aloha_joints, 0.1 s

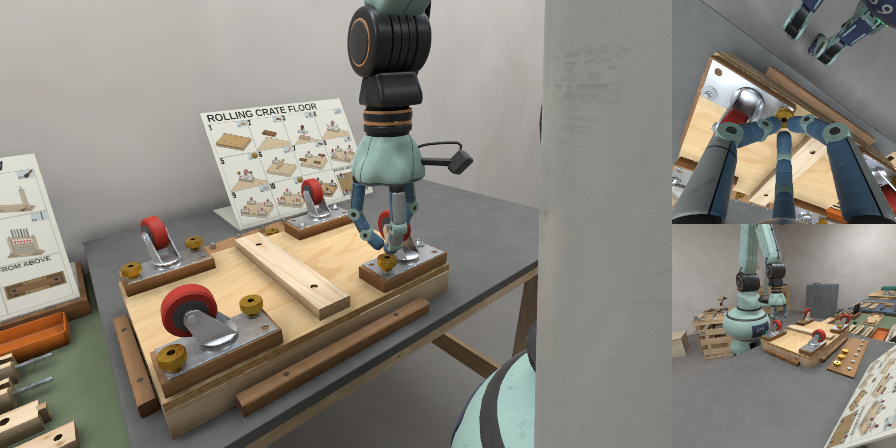R joints 9 6 143 4 24 -106, 266 -41 125, -1 1 -100, -7 100 1, 8, tips 0 -12 145, 11 6 145, -10 6 145. Torso joints 277. Base. Camera -81 286 352, 76 -53 -39, -59 -81 -5
[0.150, 0.101, 2.496, 0.067, 0.421, -1.852, 0.06, 0.000, -0.012, 0.145, 0.011, 0.006, 0.145, -0.010, 0.006, 0.145, 0.277, 0.000, 0.000, 0.000]

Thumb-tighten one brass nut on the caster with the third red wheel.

[0.147, 0.099, 2.500, 0.058, 0.413, -2.304, 0.00, 0.000, -0.006, 0.143, 0.004, 0.002, 0.142, -0.003, 0.002, 0.142, 0.277, 0.000, 0.000, 0.000]
